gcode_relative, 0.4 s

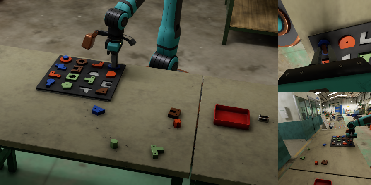R 486 -242 38, 0 0 -100, 99 -12 0, 21. Camera 2238 -70 1040, -84 -2 -55, -7 100 6

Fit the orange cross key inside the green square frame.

G91 G1 X19.1 Y14.8 Z22.8 A0.0 B0.0 C-1.5 S30.8
